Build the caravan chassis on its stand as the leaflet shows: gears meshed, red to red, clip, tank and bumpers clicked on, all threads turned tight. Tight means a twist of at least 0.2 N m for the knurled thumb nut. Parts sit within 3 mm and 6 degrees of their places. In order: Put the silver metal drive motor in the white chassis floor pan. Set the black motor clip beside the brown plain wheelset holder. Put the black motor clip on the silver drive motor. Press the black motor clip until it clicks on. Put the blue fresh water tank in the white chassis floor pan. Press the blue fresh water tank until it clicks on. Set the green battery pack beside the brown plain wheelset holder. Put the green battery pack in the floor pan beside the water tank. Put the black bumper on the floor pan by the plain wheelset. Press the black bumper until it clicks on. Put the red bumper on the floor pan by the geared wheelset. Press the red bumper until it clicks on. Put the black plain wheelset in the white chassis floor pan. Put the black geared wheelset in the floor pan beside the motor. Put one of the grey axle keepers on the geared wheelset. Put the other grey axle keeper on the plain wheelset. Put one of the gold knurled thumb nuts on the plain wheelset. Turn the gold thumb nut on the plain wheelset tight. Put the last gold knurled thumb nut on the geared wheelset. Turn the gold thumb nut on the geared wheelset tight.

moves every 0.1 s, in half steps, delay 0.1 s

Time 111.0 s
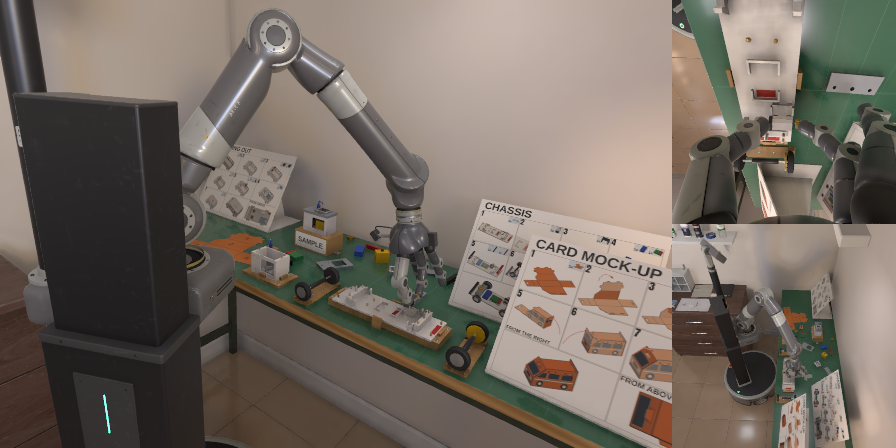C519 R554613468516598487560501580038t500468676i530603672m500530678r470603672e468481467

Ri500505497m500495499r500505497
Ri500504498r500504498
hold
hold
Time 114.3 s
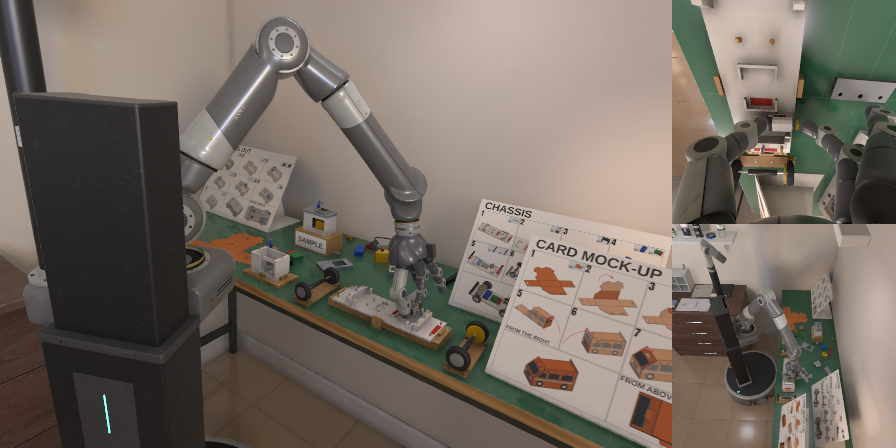C519 R554620468516598488560500580048t500464676i530613666m500535678r470613666e471484469

R500482500i500508493r500508493
R500470500i500505496r500505496
R500464500
R500470500i500501499r500502499
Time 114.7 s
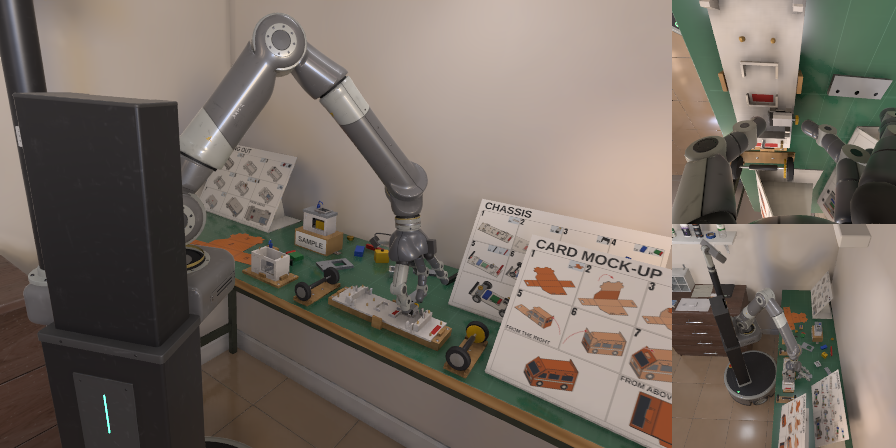C519 R554615468517598488560500580048t500463676i530624657m500535678r470624658e468482468

R500486500
Ri500501499
Rr500501499
hold
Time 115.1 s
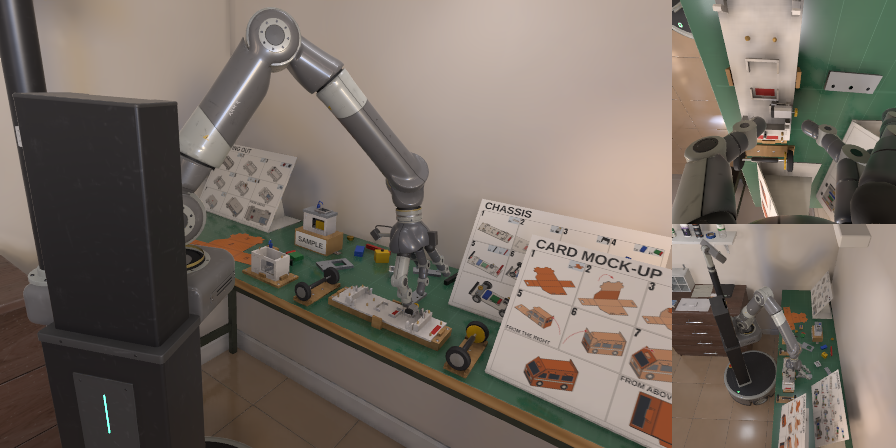C519 R554612468516598488560500580048t500463676i530625657m500535678r470623658e468481467

R495488504502502499500t500508500m500492500
R488470509506506498500t500503500i500499501m500497500r500501499
R466464524514516492500t500511497i500495504m500484496r500499501
R435474547529532487500t500505500i500499500m500495500r500502498
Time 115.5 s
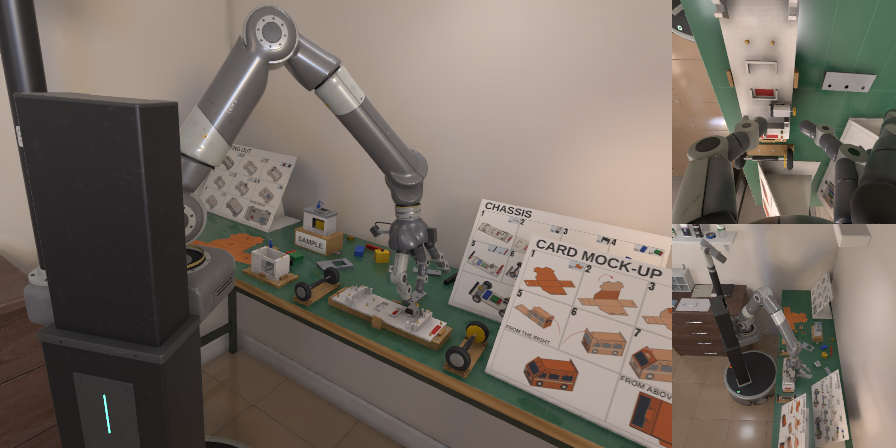C519 R552608469518598490563496578040t500467676i530625657m500530678r470623659e462478465

R413486564537544484500i500501499r500502498
R407494569540546487500t500502501m500501502
R407498571540546493500t500506499i500499501m500490498r500501499
R409498570537548501500t500515495i500493506m500476491r500498502
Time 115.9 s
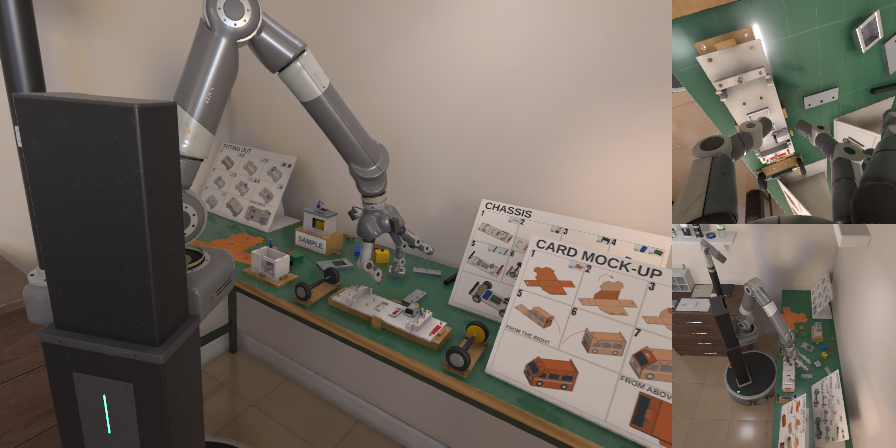C519 R534606484529595510582470548029t500472676i530625657m500525678r470622659e444470457

R409498570529548508500t500503499i500500501m500496499r500502498
R414500570521544515500t500497501i500502498m500509503r500504496
R419500568516542519500t500493503
R423500562512542521500i500502498r500505496
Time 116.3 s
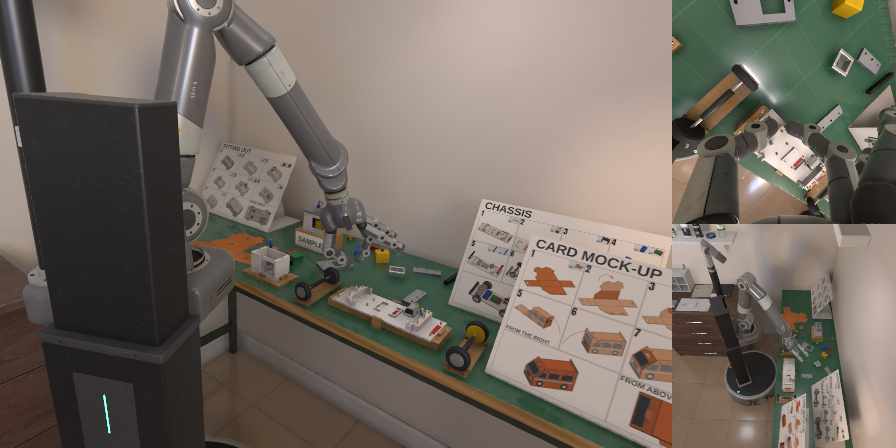C519 R514605500528594518595470510018t500477674i530623658m500519677r470621660e435468455

R425500561511542522500
R424502564508542520500r500503497
R422504565505542519500
R420504565504544516500
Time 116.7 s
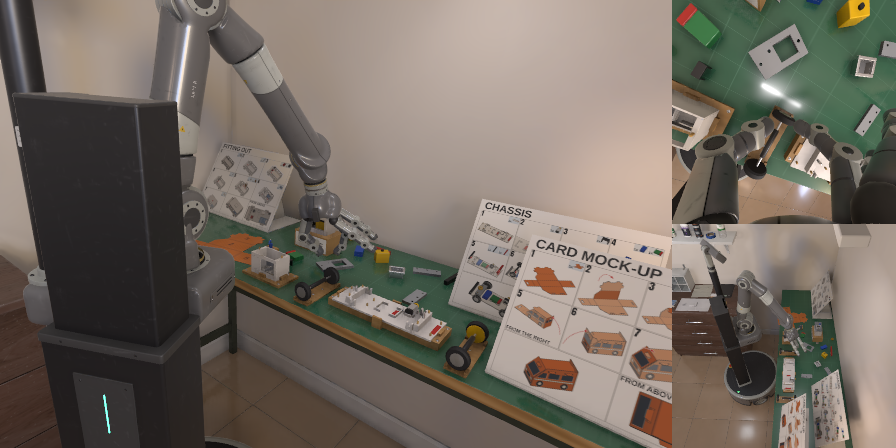C519 R497606514520597517596485476026t500474676i530624657m500524678r470625657e432468457

R420506565503544514500
R420510565501546513500
R420516565501546513500
R430524557502540510500
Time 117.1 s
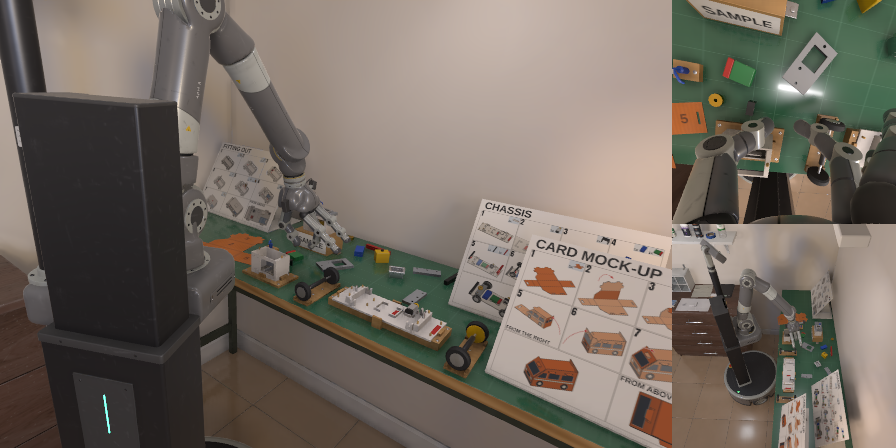C519 R479608529515598512583494444026t500474676i530624657m500524678r470625657e430469465

R461532532501522504500
R487532510501508502500
R498518501
hold
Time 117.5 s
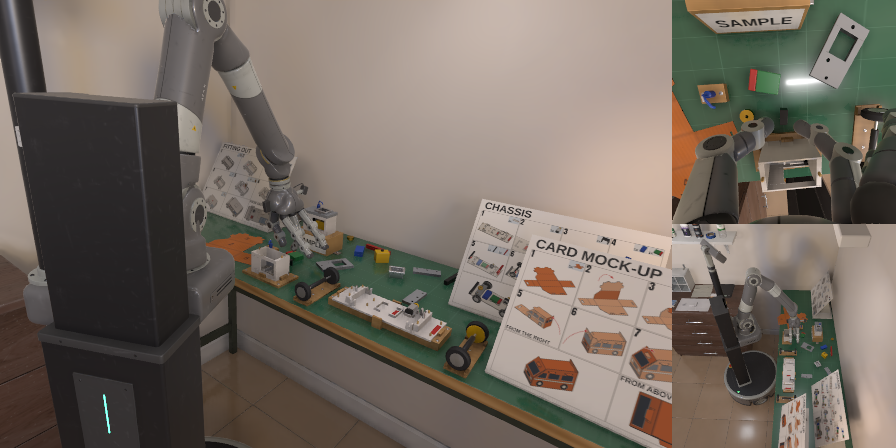C519 R472614535514599510573497432026t500474676i530624657m500524678r470625657e429471472

hold
hold
hold
R501520497500498500500
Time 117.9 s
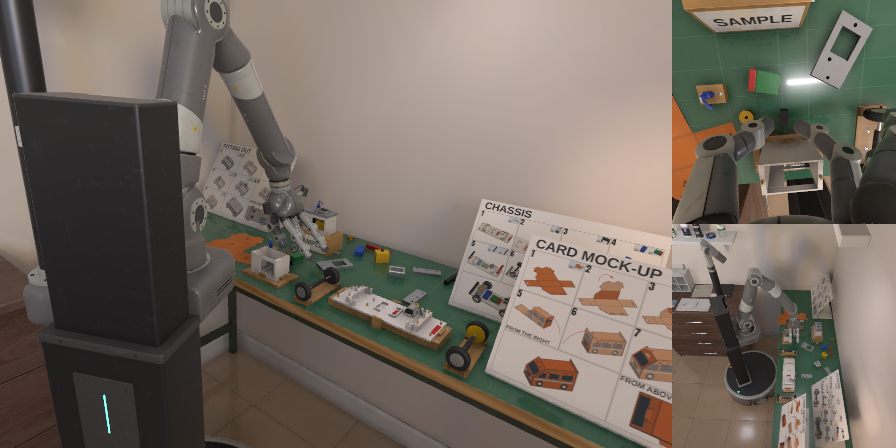C519 R472614535514599510573497432026t500474676i530624657m500524678r470625657e429471472

R500540494500496500500
R500544496
R501536497
R502528499
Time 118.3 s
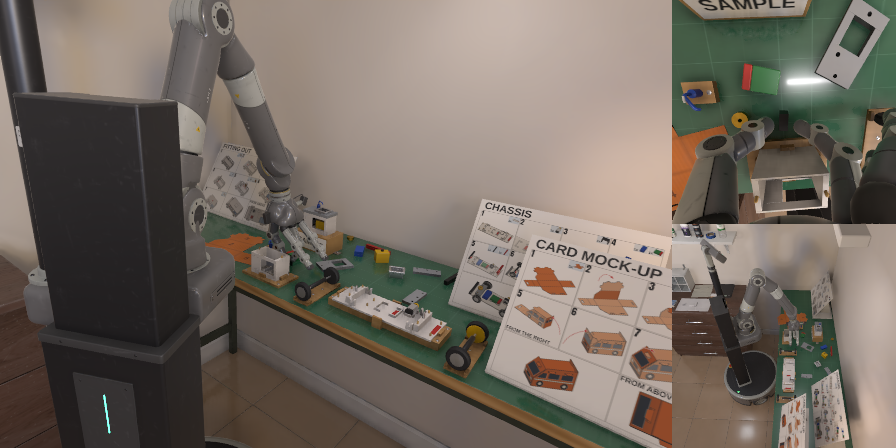C519 R472623534513599510575497433026t500474676i530624657m500524678r470625657e432474479

R500518500
R500508500
hold
hold
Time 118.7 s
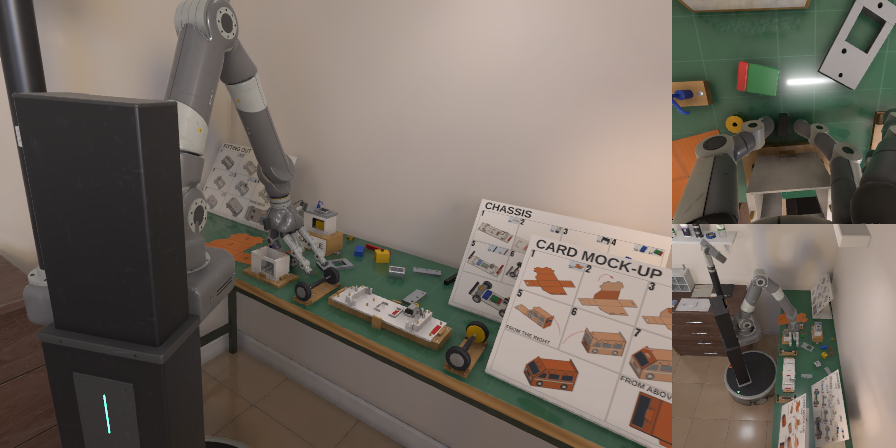C519 R472625534513599511575497433026t500474676i530624657m500524678r470625657e432475481

Rt500504500m500496500
Rt500505500
Rt500505500m500495500
Rt500505500m500495500
Rt500505500m500495500
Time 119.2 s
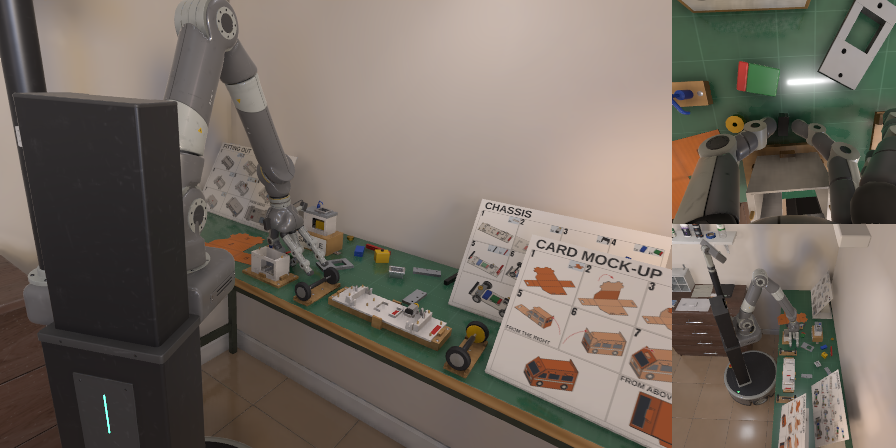C519 R472625534513599511574497433017t500479676i530624657m500519678r470625657e432475481

Rt500503499m500497499r500499501
Rt500510496i500497503m500485494r500495504
Rt500515493i500494505m500477489r500493506
Rt500516493i500493506m500476489r500492506
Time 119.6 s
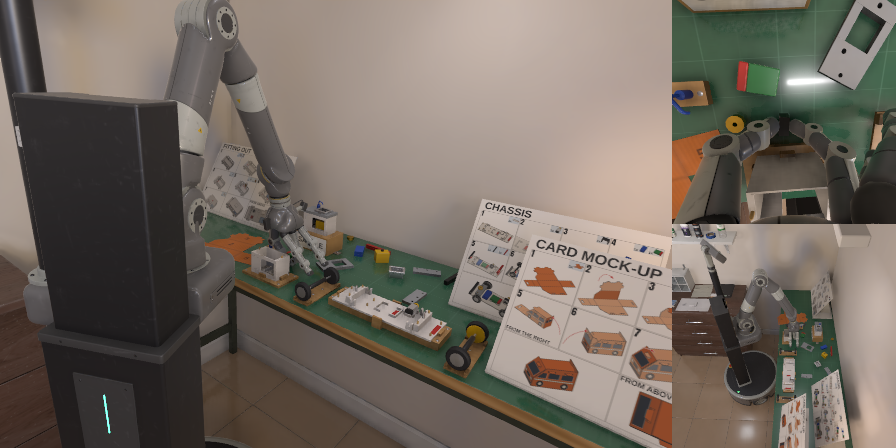C519 R472625534513599511574497433009t500482675i530623658m500515677r470622659e432475481

Ri500492506r500492506
Rt500516493i500492506m500475488r500492506
R500494500i500492506r500492505
R500486500i500492505r500492505
